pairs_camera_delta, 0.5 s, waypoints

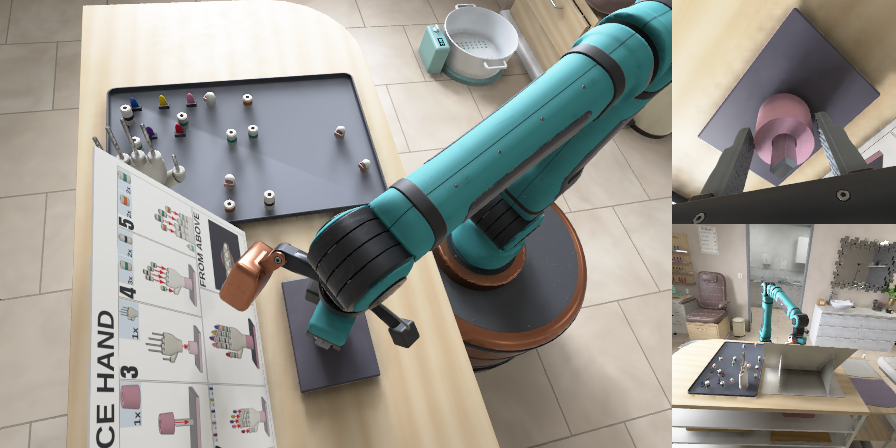R -4 138 649, -12 46 88, -40 79 -47, 58. Camera 692, 12 -46 -88

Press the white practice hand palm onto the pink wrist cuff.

position x=+1 y=-12 z=-18 grip=+10
